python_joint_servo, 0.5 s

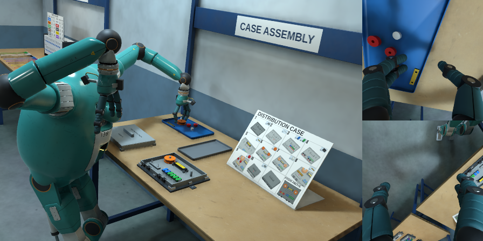R joints 119 110 -70 113 122 -115 -53, 298 -400 381, 1 0 -100, 0 100 0, 126, tips 0 -75 146, 12 74 147, -12 74 147. L joints 68 106 -79 97 -76 66 -111, 368 550 74, -1 0 -100, -45 -89 0, 60, tips 0 39 145, 12 -38 146, -12 -38 147. Torso joints 467. Base. Camera 678 -1378 780, -15 93 -34, 98 19 9
right.servo_j([2.080, 1.918, -1.214, 1.972, 2.132, -2.008, -0.927])
right.gripper.move(0.126)
right.move_thumb(0.000, -0.075, 0.146)
right.move_index(0.012, 0.074, 0.147)
right.move_middle(-0.012, 0.074, 0.147)
left.servo_j([1.185, 1.843, -1.370, 1.696, -1.322, 1.144, -1.937])
left.gripper.move(0.060)
left.move_thumb(0.000, 0.039, 0.145)
left.move_index(0.012, -0.038, 0.146)
left.move_middle(-0.012, -0.038, 0.147)
torso.move(0.467)
base.move(0.000, 0.000, 0.000)

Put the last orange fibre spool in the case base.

left.servo_j([1.083, 1.790, -1.389, 1.310, -1.169, 1.132, -2.329])
left.move_middle(-0.012, -0.039, 0.147)
